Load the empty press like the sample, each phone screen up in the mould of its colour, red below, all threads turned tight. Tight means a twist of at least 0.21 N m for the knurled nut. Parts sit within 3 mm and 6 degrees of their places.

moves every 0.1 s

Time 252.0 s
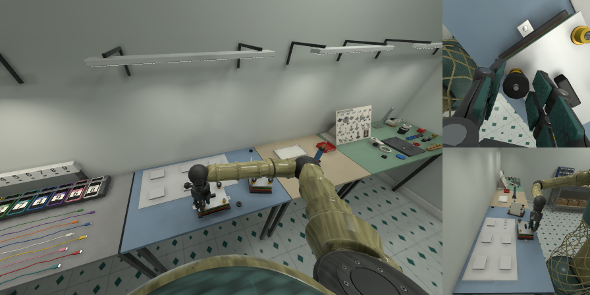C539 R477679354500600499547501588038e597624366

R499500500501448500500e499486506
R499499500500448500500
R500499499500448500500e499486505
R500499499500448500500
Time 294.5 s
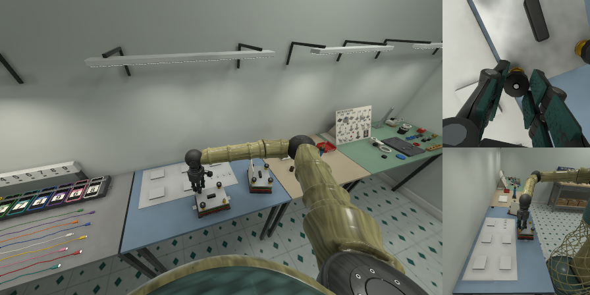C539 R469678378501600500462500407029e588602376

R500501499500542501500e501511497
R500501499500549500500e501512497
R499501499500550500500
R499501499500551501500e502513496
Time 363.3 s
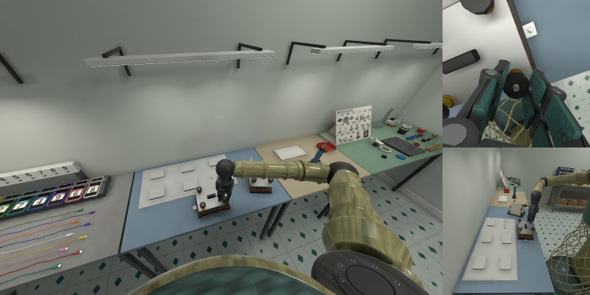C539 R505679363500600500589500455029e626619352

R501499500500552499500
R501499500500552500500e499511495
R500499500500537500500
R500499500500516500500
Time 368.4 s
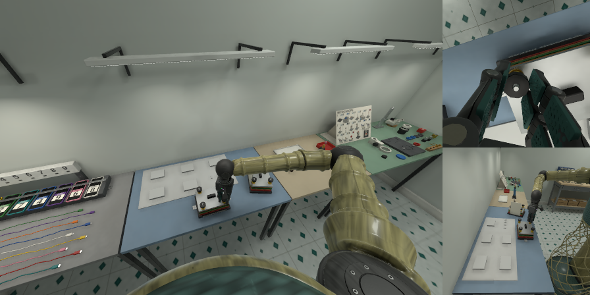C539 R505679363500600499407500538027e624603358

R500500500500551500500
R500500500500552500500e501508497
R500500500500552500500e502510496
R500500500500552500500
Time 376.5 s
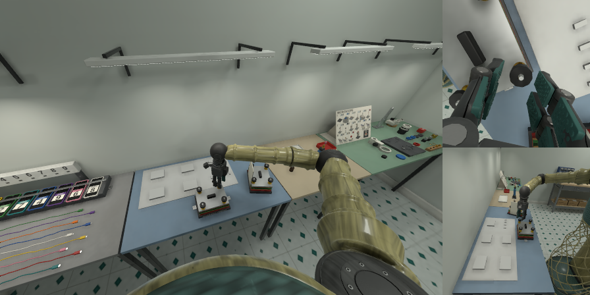C539 R498674386500600500536500593043e616610362

R498512504500485500500
R499513501500494500500
R500508500
R500502500
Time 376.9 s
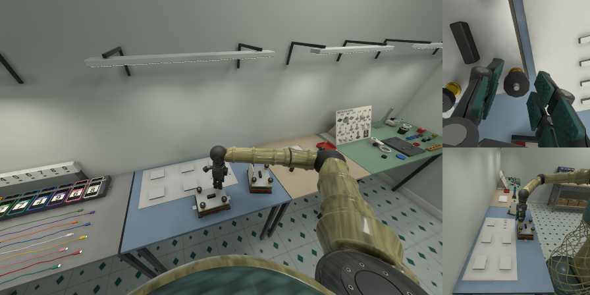C539 R498679387500600500522500597043e615611362

hold
hold
R499500500500512500475
R500500500500523500500e500507498
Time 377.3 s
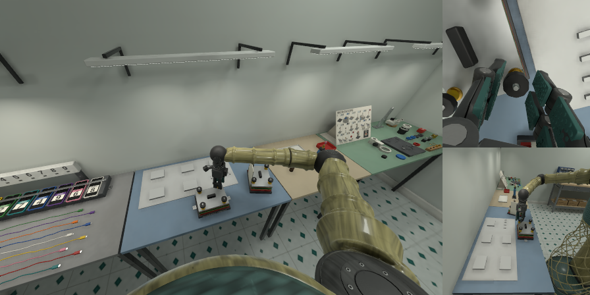C539 R498679387500600500534500594029e615611362

R500500499500527500500
R500500499500528500500
R500500500500527500500
R500500500500527500500e500507497
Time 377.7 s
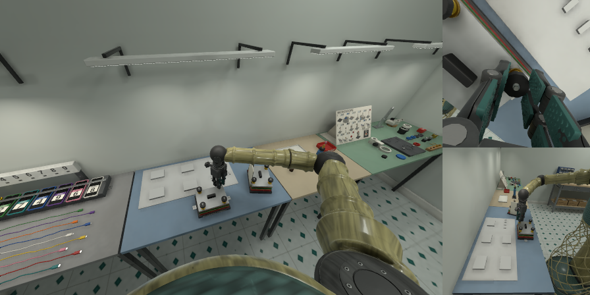C539 R498679387500600500570500572027e615613362

R500500500500527500500
R500500499500527500500
R500500499500527500500
R500500499500527500500e500507498
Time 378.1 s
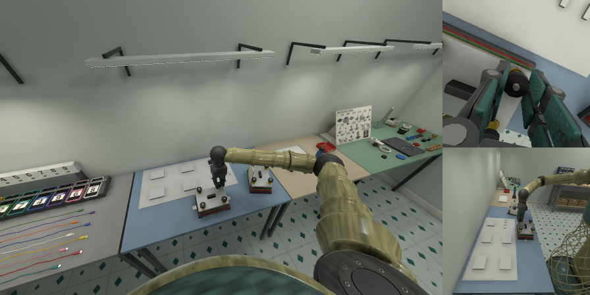C539 R498679387500600500593500537027e615615361

R500500499500527500500
R500500499500527500500
R500500500500527500500e500507497
R500500500500527500500
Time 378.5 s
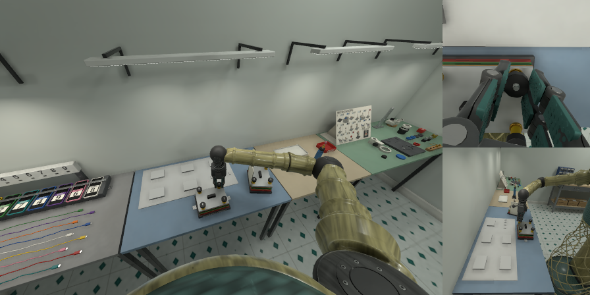C539 R498679387501600500600499496027e615618360

R500500499500527500500
R500500499500527500500
R500500500500527500500e500507497
R500500500500526500500
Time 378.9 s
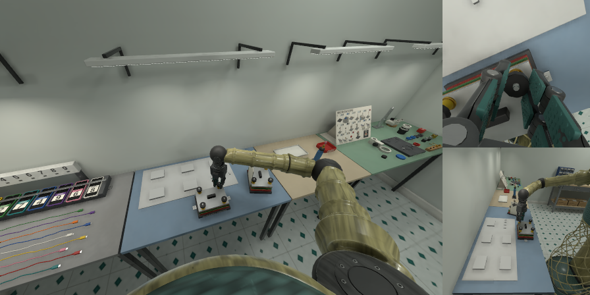C539 R498679387500600500590499457027e614621359

R500499500500520500500
R500499500500513500500
R500499500500510500500
R500499500500510500500
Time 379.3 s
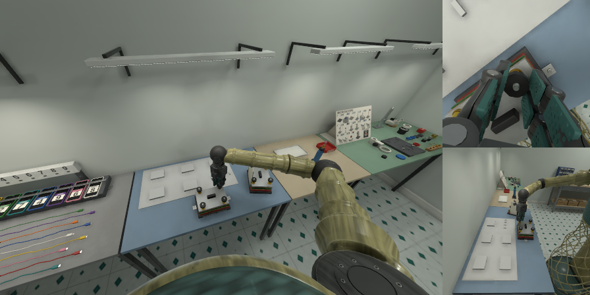C539 R498679387500600499580499440027e614622358

R500499500500510500500
R500499500500509500500e500505498
R500500500500498500500
hold
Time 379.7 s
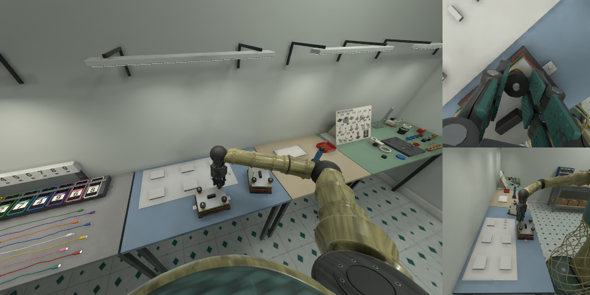C539 R498679387500600499577499436027e614623358

hold
hold
hold
R500500500500506500500
R500500500500511500500
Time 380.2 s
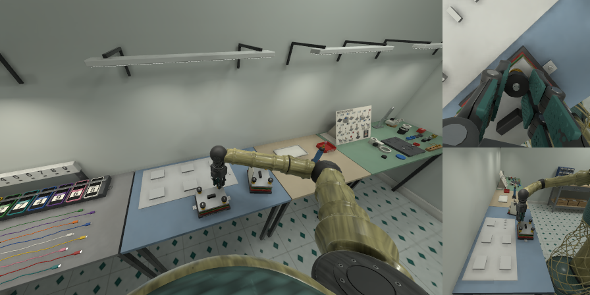C539 R498679387500600499573499432027e614623358

R500500500500509500500
hold
hold
R500500500500501500513
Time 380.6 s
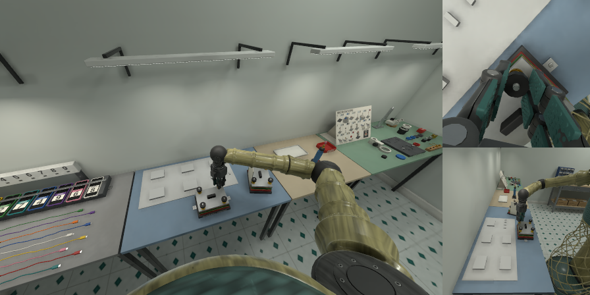C539 R498679387500600499570499429027e614623358

hold
hold
hold
R499498499
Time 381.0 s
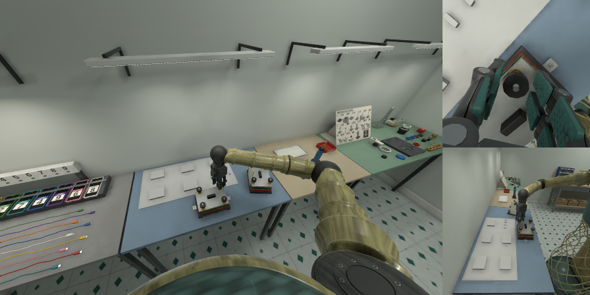C539 R498679387500600499569499428040e614623358

R499491499
R500483499500500500530
R501475497
R502468494
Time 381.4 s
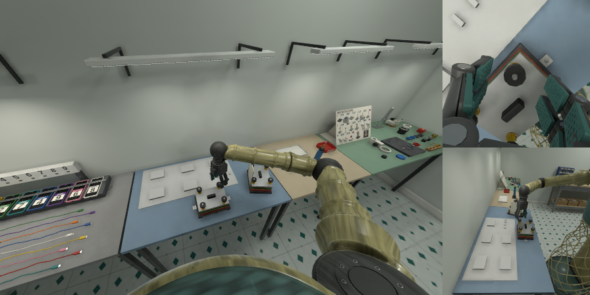C539 R498670386500600499569500428071e615620359

R504465486
R506465479e506488500
R506469477e507493498
R506475479
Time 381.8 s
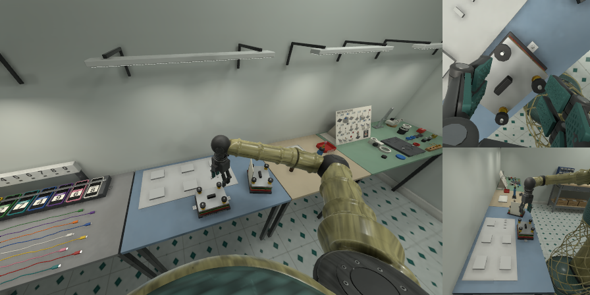C539 R501656378500600500569500428070e618615359

R504482485
R502488490
R501494495
hold
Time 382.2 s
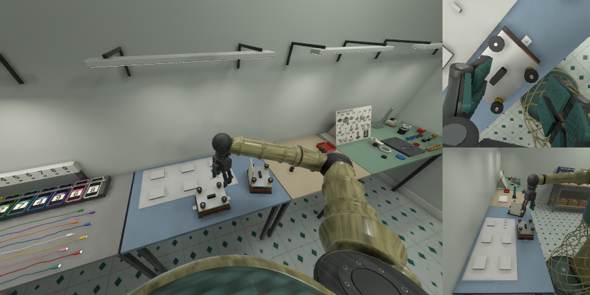C539 R502652374500600500569500428070e620612359

hold
hold
hold
hold
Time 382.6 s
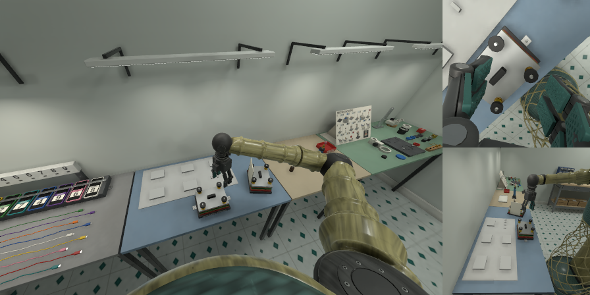C539 R502652374500600499569499428070e620612359

hold
hold
hold
hold
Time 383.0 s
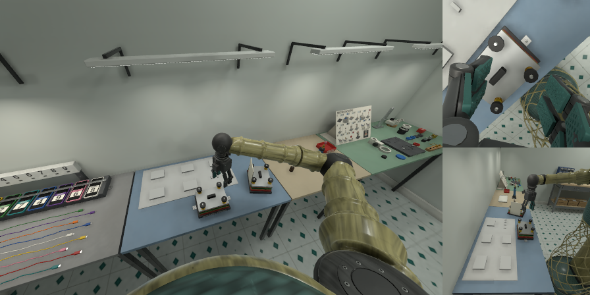C539 R502652374500600499569499428070e620612359

done
